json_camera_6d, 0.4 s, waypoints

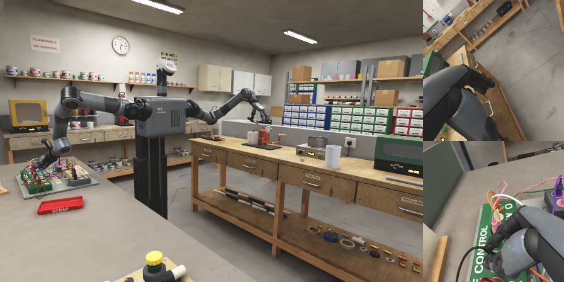R -1022 161 1398, -58 73 -36, -50 3 87, 0, tips 17 35 124, 24 55 125, 6 44 75, -13 40 66. L 342 -150 1781, -2 99 17, -68 -14 72, 96, tips 17 13 122, 29 -106 123, 6 -107 125, -18 -107 121. Base. Camera 503, 2 -99 -17
{"right": {"position": [-1.022, 0.161, 1.398], "rotation": [-0.640, -0.685, -0.347, -0.500, 0.030, 0.865], "gripper": 0.000, "thumb": [0.017, 0.035, 0.124], "index": [0.024, 0.055, 0.125], "middle": [0.006, 0.044, 0.075], "ring": [-0.013, 0.040, 0.066]}, "left": {"position": [0.342, -0.150, 1.781], "rotation": [-0.728, 0.101, -0.678, -0.685, -0.136, 0.716], "gripper": 0.096, "thumb": [0.017, 0.013, 0.122], "index": [0.029, -0.106, 0.123], "middle": [0.006, -0.107, 0.125], "ring": [-0.018, -0.107, 0.121]}, "base": [0.000, 0.000, 0.000]}

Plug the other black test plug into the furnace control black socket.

{"right": {"position": [-1.022, 0.171, 1.400], "rotation": [-0.641, -0.685, -0.347, -0.501, 0.030, 0.865], "gripper": 0.000, "thumb": [0.018, 0.049, 0.119], "index": [0.023, 0.040, 0.120], "middle": [0.006, 0.044, 0.072], "ring": [-0.013, 0.040, 0.063]}, "left": {"position": [0.342, -0.150, 1.781], "rotation": [-0.728, 0.101, -0.678, -0.685, -0.136, 0.716], "gripper": 0.096, "thumb": [0.017, 0.013, 0.122], "index": [0.029, -0.106, 0.123], "middle": [0.006, -0.107, 0.125], "ring": [-0.018, -0.107, 0.121]}, "base": [0.000, 0.000, 0.000]}
